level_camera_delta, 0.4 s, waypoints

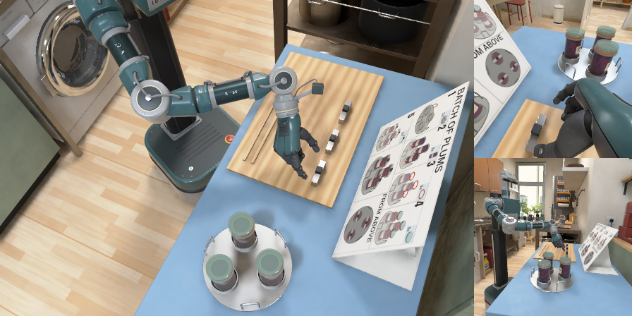R 90 970 565, 49 84 -23, -43 1 -90, 48, tips 15 4 125, 15 90 125, 7 43 74, -10 40 66, -21 39 60. Camera 1052, -9 85 52, 99 10 0

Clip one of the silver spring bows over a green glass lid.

R503504501500500500495t500505500i500493500m500500500r500500500l500500500
